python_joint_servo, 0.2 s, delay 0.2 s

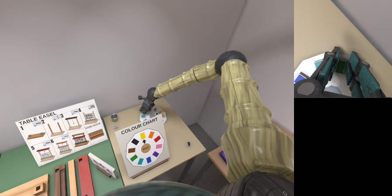R joints 94 44 45 89 87 27 15, 821 -303 39, 30 20 -93, 55 -84 0, 26. Torso joints 812. Base. Camera 126 -33 884, 66 -28 -69, -39 -92 0
arm.servo_j([1.636, 0.760, 0.777, 1.553, 1.523, 0.464, 0.267])
arm.gripper.move(0.026)
torso.move(0.812)
base.move(0.000, 0.000, 0.000)

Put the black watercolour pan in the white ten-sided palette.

arm.servo_j([1.673, 0.770, 0.763, 1.591, 1.468, 0.482, 0.388])
arm.gripper.move(0.038)
